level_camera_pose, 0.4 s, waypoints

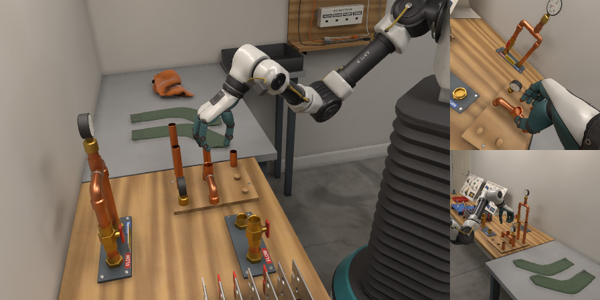R -43 486 842, 0 100 1, -94 0 -33, 37, tips 15 21 125, 21 72 125, 4 73 126, -13 74 121, -28 76 110. Base. Camera 1447, -2 52 86, 100 4 0
R489622461500600501406500467037t500500500i500500500m500500500r500500500l500500500 B500500500

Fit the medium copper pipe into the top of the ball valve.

R481632486500600501402501480037l500501500
